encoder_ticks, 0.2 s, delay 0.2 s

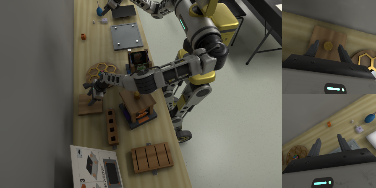R joints 11 42 17 119 -149 92 22, 469 -450 257, 67 -24 -71, -34 -94 0, 54. L joints 83 11 -123 63 -127 41 84, 636 86 59, 61 0 -79, 0 -100 0, 62. Torso joints 473. Base. Camera 442 687 972, -10 -53 -84, -98 19 -1
2176,2529,2236,3400,348,3094,2303,54,2996,2171,643,2769,607,2511,3003,62,473,0,0,2048

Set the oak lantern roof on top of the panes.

2175,2529,2236,3399,347,3092,2302,54,2960,2143,622,2706,604,2475,3008,62,474,0,0,2048
